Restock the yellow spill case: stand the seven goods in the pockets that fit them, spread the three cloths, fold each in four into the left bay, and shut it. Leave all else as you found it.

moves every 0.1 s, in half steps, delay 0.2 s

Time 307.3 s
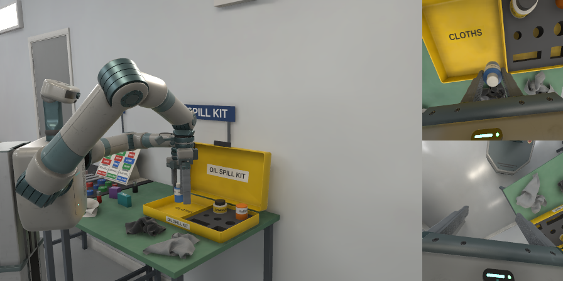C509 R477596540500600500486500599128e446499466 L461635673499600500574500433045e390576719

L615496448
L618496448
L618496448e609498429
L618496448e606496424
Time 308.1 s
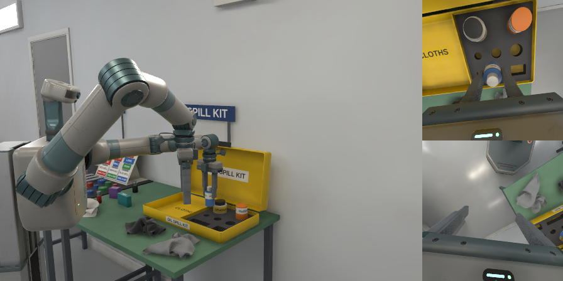C509 R477597540500600500486500599128e446499466 L500635656499600500574501433045e426577698

L577516467
L555526476
L533538485
L520546493
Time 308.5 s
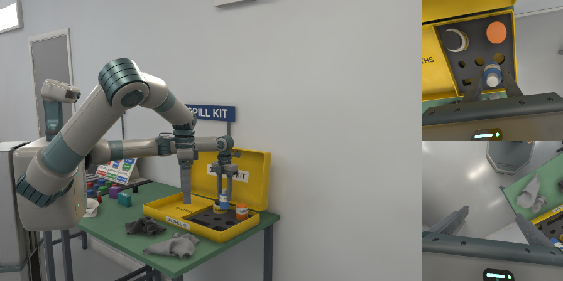C509 R477597540500600500486500599128e446499466 L516637649499600500574501433045e440577685

L510554497
L503558500
L500548497
L497536498
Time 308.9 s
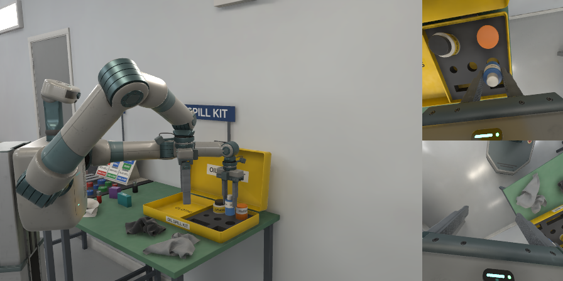C509 R477596540500600500486500599128e446499466 L521644647500600500574500433045e443580680

L498518499
hold
hold
hold
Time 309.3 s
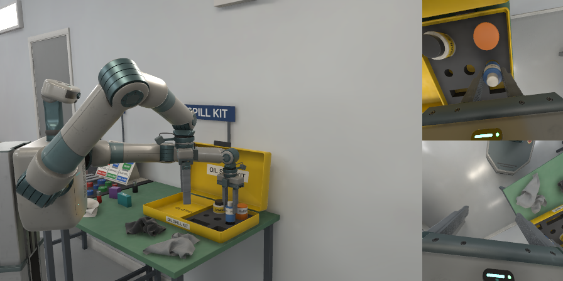C509 R477597540500600500486500599128e446499466 L521651647500600500574500433045e443584680

hold
hold
L496498499
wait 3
L497500500
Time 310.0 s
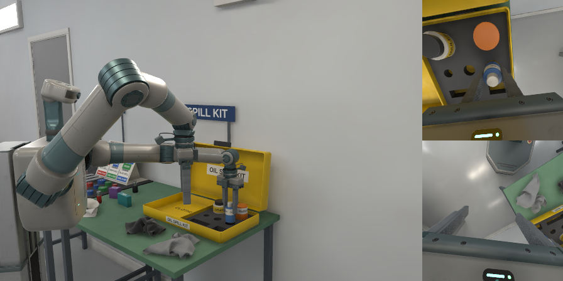C509 R477597540500600500486500599128e446499466 L521652647500600500574500433045e442584680

L497504500
L497508500
L498510499
L498510499
L497510498
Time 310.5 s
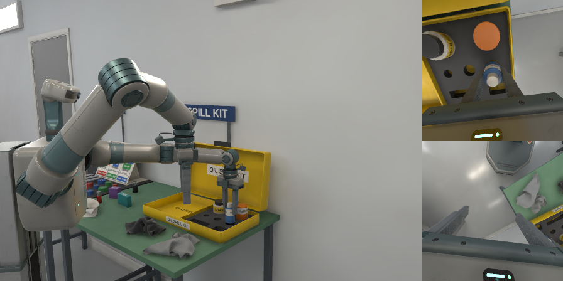C509 R477597540500600500486500599128e446499466 L521653647500600500574500433045e442585680

L497514498
L497518498
L498524499
L498526499e503510492
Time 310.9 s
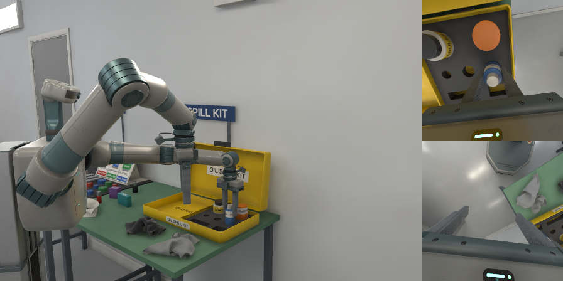C509 R477597540500600500486500599128e446499466 L521655647500600500574500433045e442586680

L498524499
L498518499
L498510499
hold
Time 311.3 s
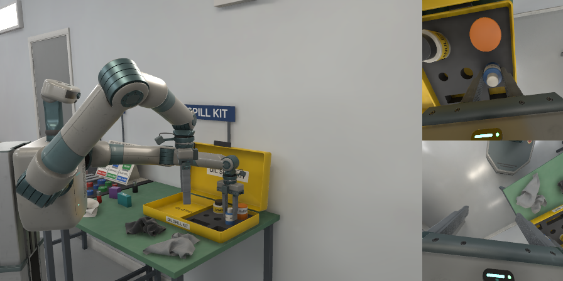C509 R477597540500600500486500599128e446499466 L521660647500600500574500433045e442588680

hold
hold
L497496500500500500515
hold
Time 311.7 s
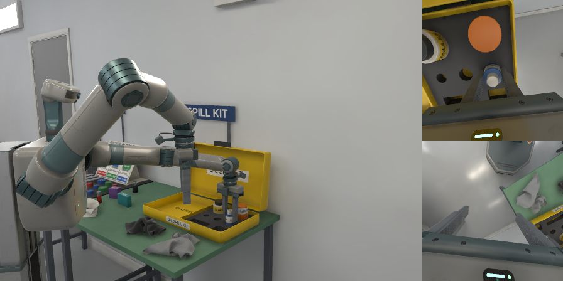C509 R477597540500600500486500599128e446499466 L521662647500600500574500433045e442589679

hold
L497498498
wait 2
L498498499
L498496499
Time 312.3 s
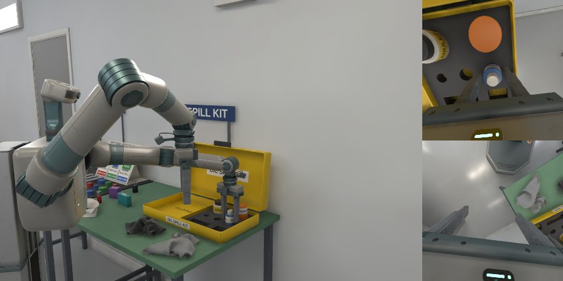C509 R477597540500600500486500599128e446499466 L521661647500600500574500433060e442589679

L498490499
L498478499
L498458499
L498438499
L497418498
